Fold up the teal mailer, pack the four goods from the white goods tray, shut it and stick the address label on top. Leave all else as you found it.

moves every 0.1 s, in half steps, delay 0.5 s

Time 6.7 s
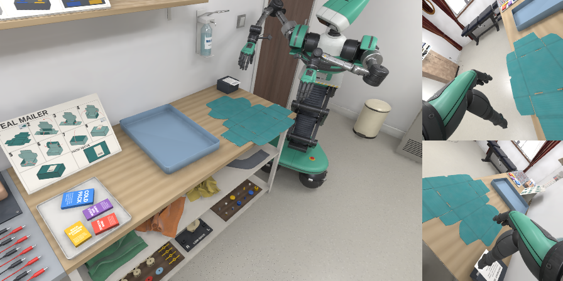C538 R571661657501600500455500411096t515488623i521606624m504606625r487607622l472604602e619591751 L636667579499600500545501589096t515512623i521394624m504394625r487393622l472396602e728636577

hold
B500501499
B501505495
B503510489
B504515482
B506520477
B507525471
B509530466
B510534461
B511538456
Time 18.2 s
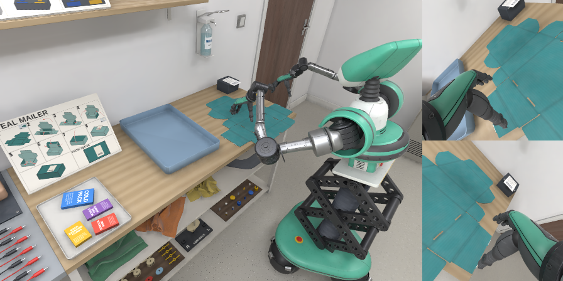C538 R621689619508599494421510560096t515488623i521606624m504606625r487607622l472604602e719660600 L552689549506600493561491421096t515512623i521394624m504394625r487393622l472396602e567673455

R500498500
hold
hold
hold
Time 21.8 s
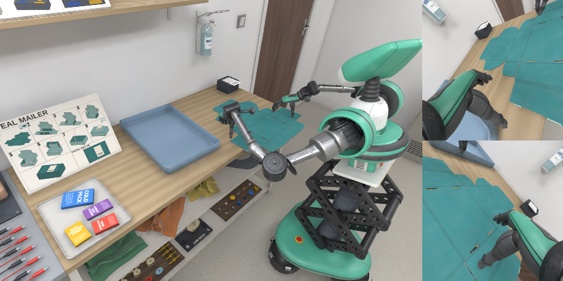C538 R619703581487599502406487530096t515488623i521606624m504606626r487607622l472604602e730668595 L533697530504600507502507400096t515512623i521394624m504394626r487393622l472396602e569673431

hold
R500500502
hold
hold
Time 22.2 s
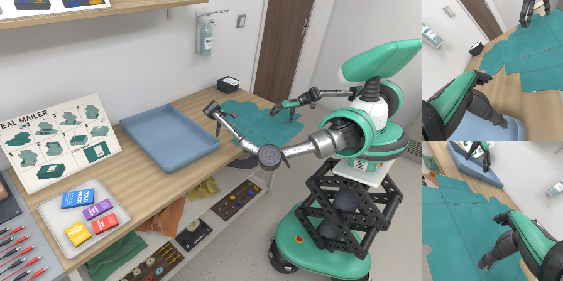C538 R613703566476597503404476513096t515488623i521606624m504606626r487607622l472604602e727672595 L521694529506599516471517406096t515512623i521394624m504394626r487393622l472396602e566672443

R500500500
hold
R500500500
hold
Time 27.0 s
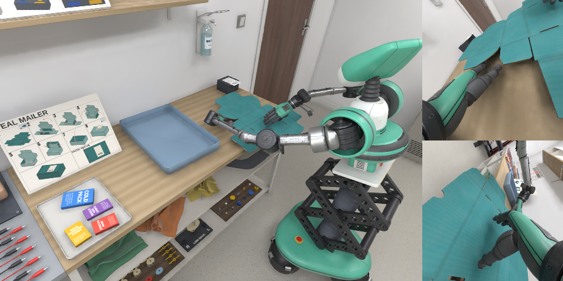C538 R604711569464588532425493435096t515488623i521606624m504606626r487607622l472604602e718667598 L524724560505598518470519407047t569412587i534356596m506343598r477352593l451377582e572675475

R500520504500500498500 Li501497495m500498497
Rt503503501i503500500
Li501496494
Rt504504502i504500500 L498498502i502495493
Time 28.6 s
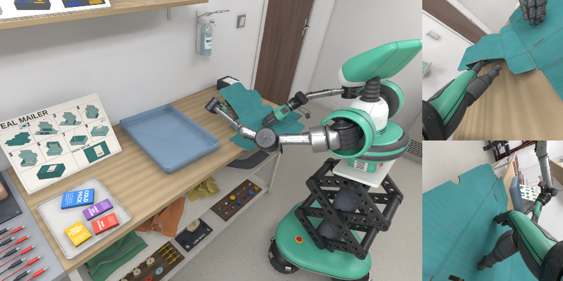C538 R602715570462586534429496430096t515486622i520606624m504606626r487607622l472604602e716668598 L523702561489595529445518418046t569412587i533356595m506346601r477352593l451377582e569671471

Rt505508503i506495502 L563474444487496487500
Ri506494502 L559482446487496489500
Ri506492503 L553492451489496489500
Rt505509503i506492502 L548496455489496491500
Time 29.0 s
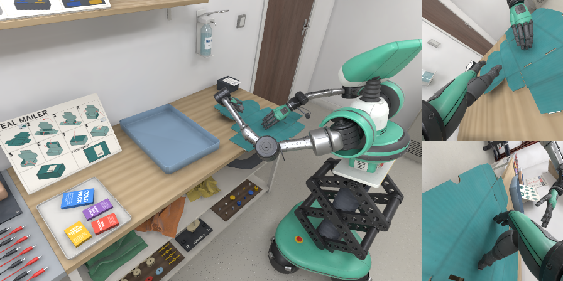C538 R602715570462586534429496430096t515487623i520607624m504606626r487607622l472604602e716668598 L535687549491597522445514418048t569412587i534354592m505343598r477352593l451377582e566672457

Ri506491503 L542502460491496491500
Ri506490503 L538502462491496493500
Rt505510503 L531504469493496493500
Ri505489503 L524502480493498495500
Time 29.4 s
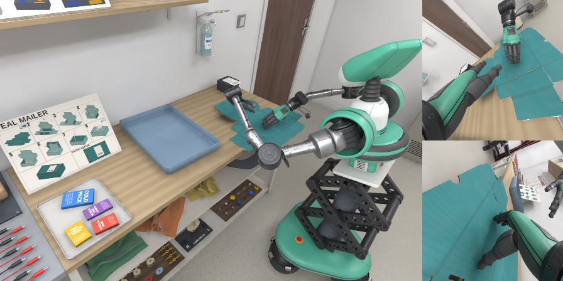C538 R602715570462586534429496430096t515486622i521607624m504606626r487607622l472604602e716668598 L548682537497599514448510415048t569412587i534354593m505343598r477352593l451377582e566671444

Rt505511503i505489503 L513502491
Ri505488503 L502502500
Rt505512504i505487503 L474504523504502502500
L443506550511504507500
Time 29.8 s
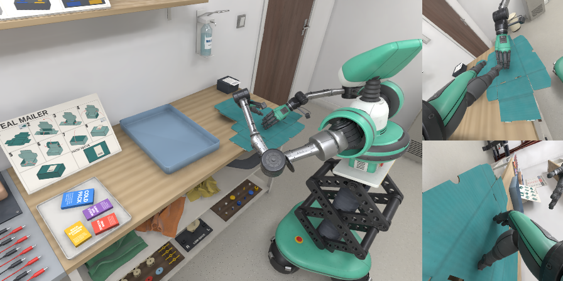C538 R602715570462586534429496430096t515486622i521606624m504606626r487607622l472604602e716668598 L558682528501600508451508413048t569412587i534354593m505343598r477352593l451377582e567671435

Rt506513504i505486504 L424510568513506509500
Ri505486504 L422512570513506511500
L422518564513504511500
L419526556513504511500
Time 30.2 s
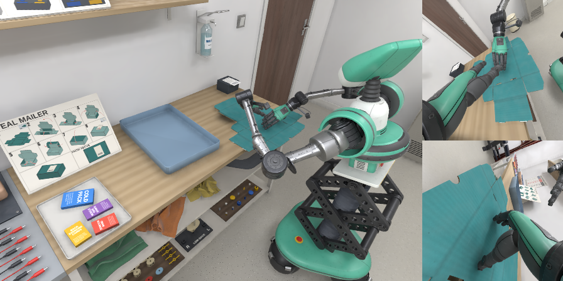C538 R602715570462586534429496430096t515486622i521606624m504606626r487607622l472604602e716668598 L560682526503600507451507413048t569412587i534354593m505343598r477352593l451377582e568671432

L416538548513504511500
Rt506512504 L416544542513502509500
L423544530511498505500
L435536516508496503500
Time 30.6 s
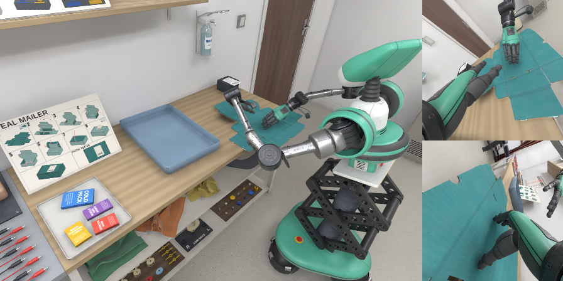C538 R602715570461586533429495430096t515487623i521605624m504606626r487607622l472604602e716668598 L545684539497599515447512416048t569412587i534354593m505343598r477352593l451377582e566672444

Rt506513503 L458522498506490497500
L478510480503482490500e498502476
L494496464500476484500
L508488455498474480500
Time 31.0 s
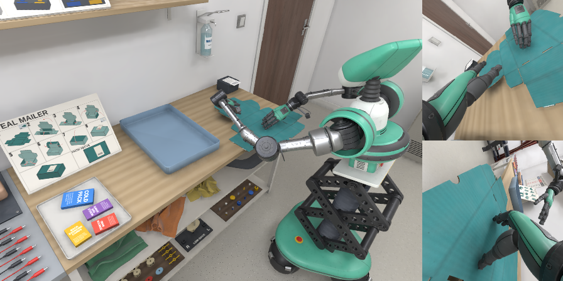C538 R602715570461586533429495430096t515487623i521605625m504606626r487607622l472604602e716668598 L529691549493597524445516418048t569412587i534354593m505343598r477352593l451377582e566672457

Ri504487503 L515484450498472476500
L517484450498472476500
Rt506513504 L513488467498480484500
Ri503487503 L505496487499492492500
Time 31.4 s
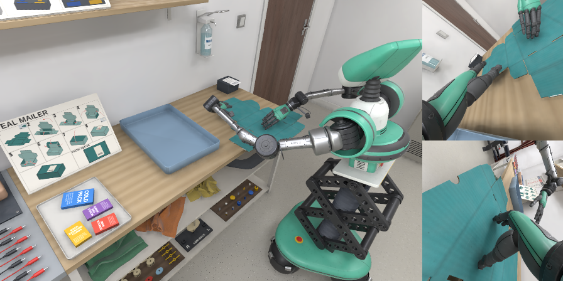C538 R602715570462586534429496430096t515487623i522605625m504606626r487607622l472604602e716668598 L521695547495596527454521414048t569412587i534354593m505343598r477352593l451377582e567671459

hold
hold
Rt507511503
hold
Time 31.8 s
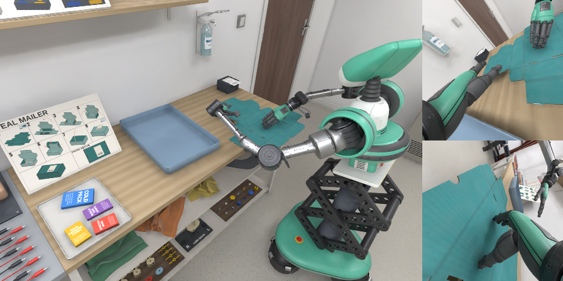C538 R602715570461586534429496430096t515488623i522604625m504606626r487607622l472604602e716668597 L525691537505597526475526407048t569412587i534354593m505343598r477352593l451377582e567674446

Rt507510503
L496504504
hold
Rt507510503
Rt507509503
hold
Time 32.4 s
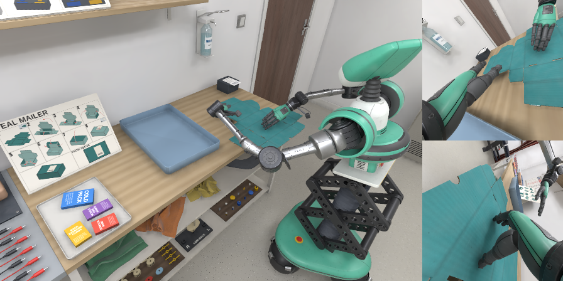C538 R602715570461586533429496429096t514489623i521604625m504606626r487607622l472604602e716668597 L525691536506596526477526406048t569412587i534354593m505343598r477352593l451377582e567674443

Lt501502500
Rt508509502 Lt510521510i497503503m500502502r501501501
Lt505558526i492508508m499509507r503503503l502499501
Rt508508502 Lt479591530i489511510m499517509r507509508l508499502
Lt444598513i490512510m499521507r508511508l510499502
Lt444568498m499514502r507510506l512500502
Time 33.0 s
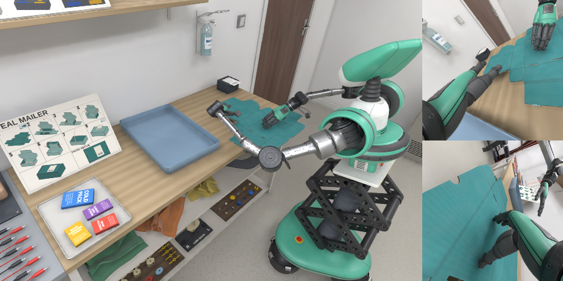C538 R602715570461586533430495429096t515489623i521604625m504606626r487607622l472604602e716668597 L525691536506596526477526406048t569412587i534354593m505343598r477352593l451377582e567674444

Lt465537488i498505503m499506500l509500501
Lt485515490m500503500r502504501l508500500
Lt495507493r501503501l505499499
Lt496503496
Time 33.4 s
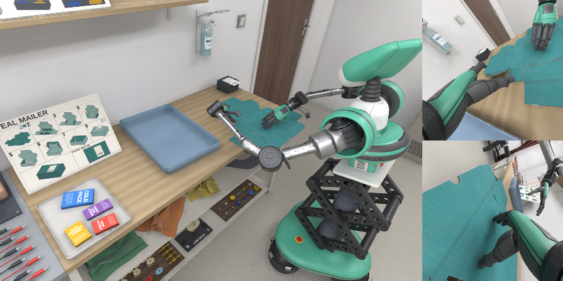C538 R602715570461586534430496429096t515488623i521604625m504606626r487607622l472604602e716668597 L525691536506596526477526406091t574463612i527361601m505353605r480356597l454376582e567674444

Lm500501500
Rt508508503 Lt499500499r500501500
hold
hold
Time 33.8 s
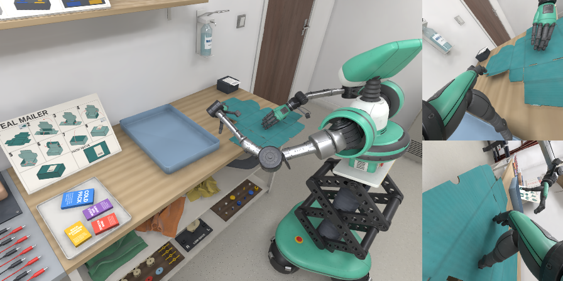C538 R602715570461586533430496429096t515488623i521604625m504606626r487607622l472604602e716668597 L525691536506596526477526406096t519534611i521370607m504367608r487367603l466376584e567674444

hold
Lt502498502i500499500
Lt525480511i503495497m500496500r499499500
Lt553446510i508489492m500486499r497494498l497500500
Rt509507503 Lt559411493i510488491m501479494r494491497l492500500
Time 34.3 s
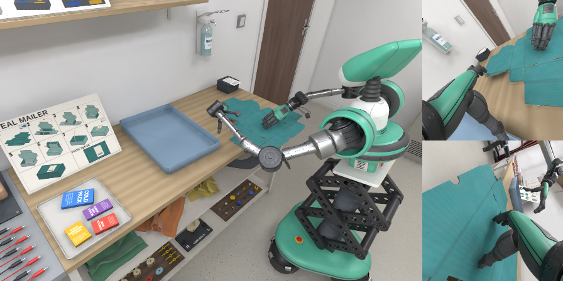C538 R602715569461586533430496429096t515488623i521604625m504606626r487607622l472604602e716668597 L525691536506596526477526406096t515537606i521370607m504370608r488369604l469375583e567674444

Lt532398472i510489490m501483493r491486492l488501499
Lt505425470m501488492r492489491l486501498
Ri503488503 Lt490464485l490501498
Lt491487495l493500497
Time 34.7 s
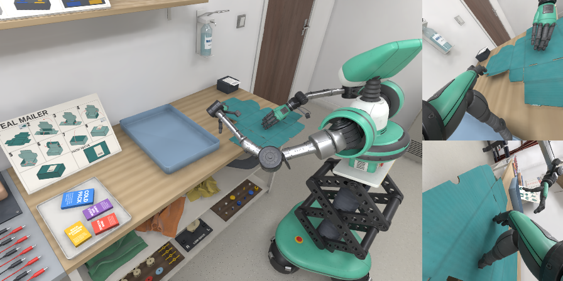C538 R602715570461586533430495429096t515488623i521604625m504606626r487607622l472604602e716668597 L525691536506596526477526406096t529527613i523367605m504367608r487369604l469375583e567674444

Rt508506502 Lt495495498
Ri503488503 L493512509498500500500t497496498
R504522504500498496500 L482534520494502501500r500497496
R503520506500494496500 L473554529490504503500
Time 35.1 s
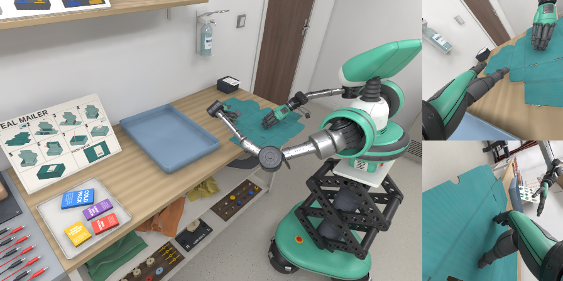C538 R602715570461586533430495429096t515489623i521604625m504606626r487607622l472604602e716668597 L525691536506596526477526406056t576421590i534355595m505344599r478353595l456377585e567674444

R503518506500494496500 L469560533490504503500
R512510501500498496500 L471560533490504503500
R527496491499508494500 L473558533492504503500
R544488474497512494500t505505501 L479554530492502503500
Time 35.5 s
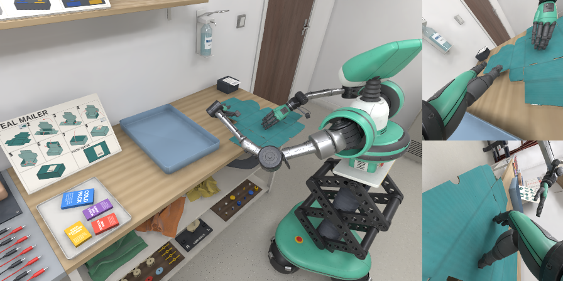C538 R602715569461586533430496429096t515488623i521603625m504606626r487607622l472604602e716668597 L524693537506597525477526406049t569413587i534355595m505343598r477355597l451378585e567674444

R558490454t503501500e536490500 L489546529
R555500448500502498500t496496499i501499500 L499540528498500502500
R536514462t493494499i498510498 L507538527
R518524480t494495499i497513497 L509538527
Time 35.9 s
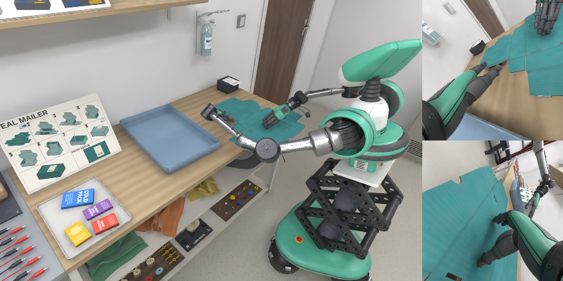C538 R603714569461586533431497427096t518491624i521600626m504606626r487607622l472604602e716667598 L518705543506598518473519405048t569412587i534355595m505343598r477353595l451378585e567673456

R507530493i498513496 L509538529
R502524500i500509497 L508530523
R500514500t499499500i501507498 L505516512
Ri501507498
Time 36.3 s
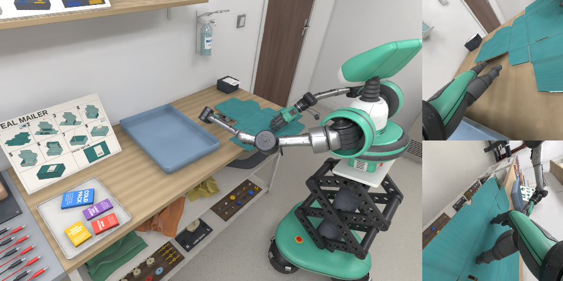C538 R613713561465587534428498431093t520492624i524592628m504606626r487607622l472604602e722666598 L516714549505599515472516405048t569412587i534355595m505343598r477353595l451378585e568672467

Ri500501500
Ri500498501
Rt501500500m501501500
hold
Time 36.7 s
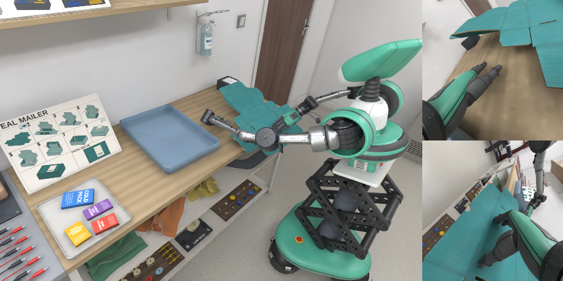C538 R615718560465587534428498431096t515489623i520605624m504606626r487607622l472604602e724668597 L518721555505599515472516405048t569412587i534355595m505343598r477353595l451378585e570672473

hold
hold
hold
Rt500501500i500499500
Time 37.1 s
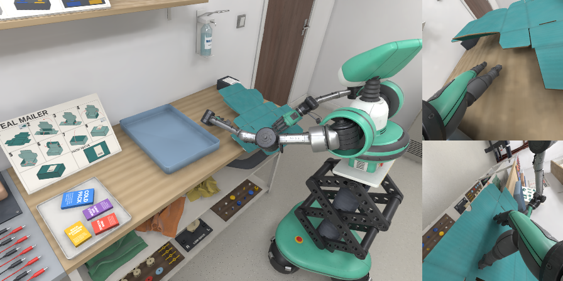C538 R615718559464587533428497431096t514488623i521608623m503606625r487607622l472604602e724668597 L518721554504599515472516405048t569412587i534355595m505343598r477353595l451378585e571672473

L507500509
Rm501501499 L523502528
L537506547500502500500
Ri501503499 L541508552
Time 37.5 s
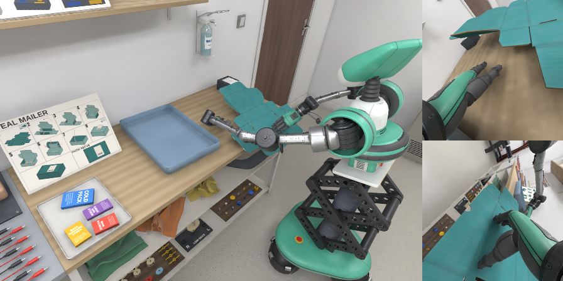C538 R615718559464587533428497431096t515487623i521606624m503606625r487607622l472604602e724668597 L518721554504599515472516405048t569412587i534355595m505343598r477353595l451378585e571672473

R498500502m500500501 L543506554
R498494502502504500500i501503499 L543506552
R498490500i501503499 L534504543500502500500
R498488498500504500500i500503499 L518502522
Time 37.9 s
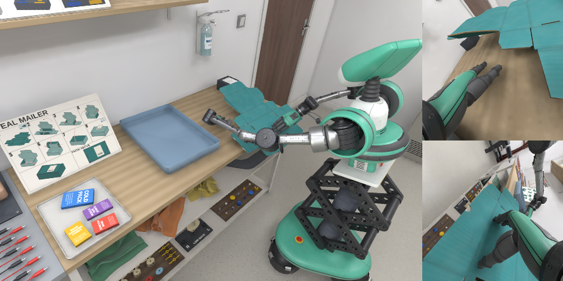C538 R615718559465587533428497431096t515488623i521603625m504607625r487607622l472604602e724668597 L521722558504599515472516405048t569412587i534355595m505343598r477353595l451378584e571673474

R494488501500504498500
R492486503500506500500
R485484512 L498500500i500498497
R474482527i499499500 Li501497496
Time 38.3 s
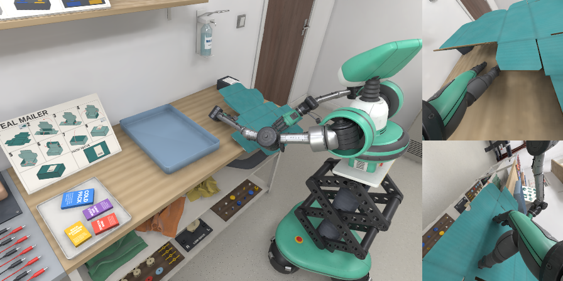C538 R614717559465587534427498431096t515488623i522605625m504607625r487607622l472604602e723668597 L530723569505599515471516405048t569412587i534355595m505343598r477353595l451378584e574675478

R464486540
R458496544
R464508538 Li500499498
R476518524
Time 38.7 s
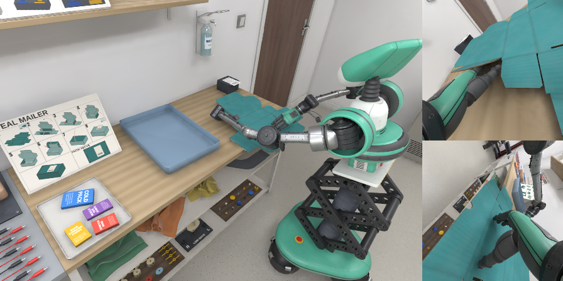C538 R613715560466587535425498434096t515488623i522607624m504607626r487607622l472604602e722668597 L531723570505599515471515406048t569412587i534355595m505343598r477353595l451378584e575675480

R489526513 Li500499498
R497532506 Li500499497
R500532504i501499501 Li500498496
R502532504 Li501498495
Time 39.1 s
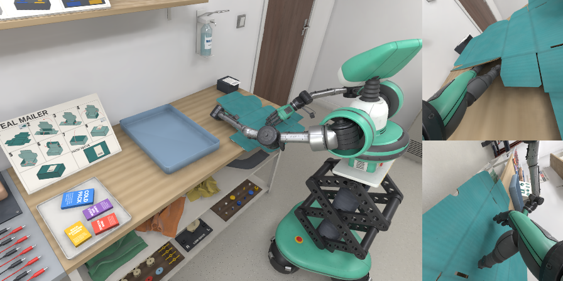C538 R606713568466587535425498434096t515488623i521606624m504607626r487607622l472604602e718667598 L531723571505599515471516406049t569412587i535353592m505343598r477353595l451378584e575675481

R501530506500500496500t505502501i503498501 Li501497494
Li502497493
Rt507503502i504498501 Li502496492
Rt508503502i505498501 Li502496491
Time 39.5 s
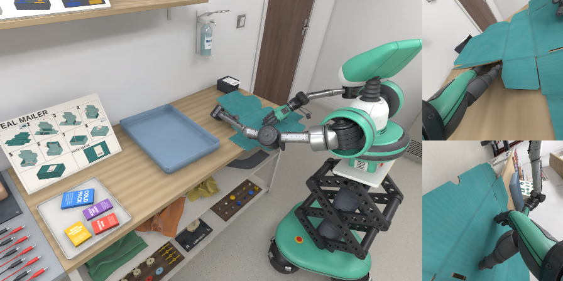C538 R603716570465587535425497434096t512486622i518607623m504607626r487607622l472604602e716668597 L531723570505599515471515406048t569412587i533355595m505343598r477353595l451377584e575674481

Rt509504501i505497501 Li502495490
Rt510504501i506497501 Li502496491
Ri506497501 Li502496492
Rt511506502i507496502 Li501498497
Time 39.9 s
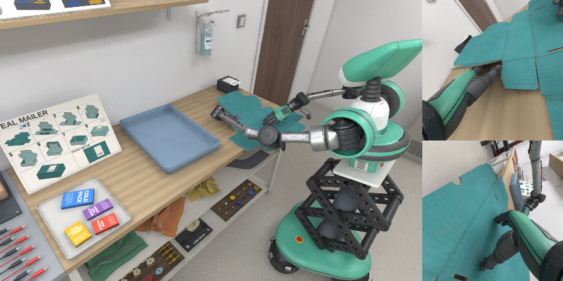C538 R604716569465587535425496434096t511486622i517607623m504607626r487607622l472604602e716669597 L531723570505599515471516406048t569412587i533355595m505343598r477353595l451377584e575674481

Rt511506502i507494502 Li501499499
Rt512507502i507493502 Li500500501
Ri507492503 Li500500502
Rt512506502i508490504 Li500501502
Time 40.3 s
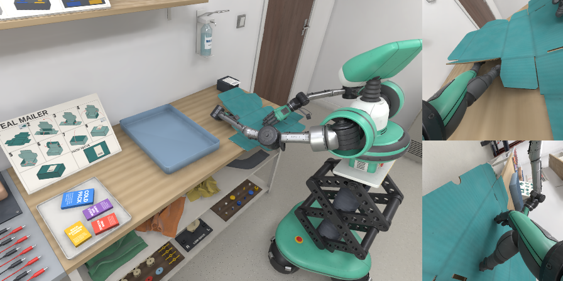C538 R603716570464587535425496433096t511486622i518607623m504607626r487607622l472604602e716669597 L531723570505599515471516406050t569412587i535351587m505343598r477353595l451377583e575675481

Rt512505501i507488504 Li501501502
Ri507486504 Li501501502
Rt512505501 Li501501501
Rt512505501i507486504 Li501501502
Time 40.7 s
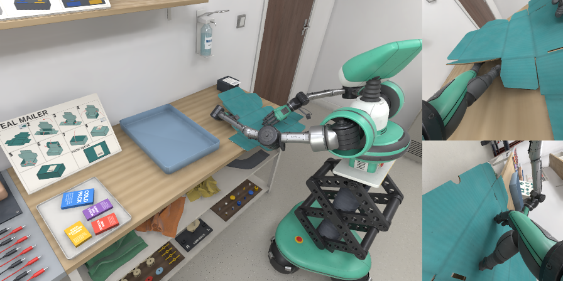C538 R603716570465587536425497434096t513486622i519608623m504607626r487607622l472604602e716669597 L531723570505599515471516406050t569412587i535351588m505343598r477353595l451377583e575675481

Rt513505501i507485504
Ri507484504
Rt512505501
Rt511506501
